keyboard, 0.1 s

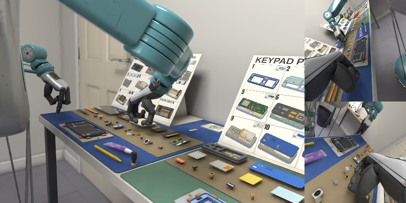R -31 222 744, -1 100 1, -77 -1 64, 6, tips 17 31 106, 18 62 108, 6 43 75. L -334 207 854, 0 100 0, -96 0 27, 0, tips 21 -44 80, 17 -48 124, 6 -44 75. Base. Camera 252, 1 19 98, 100 -4 0

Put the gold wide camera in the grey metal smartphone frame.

R> a1 f5 s1
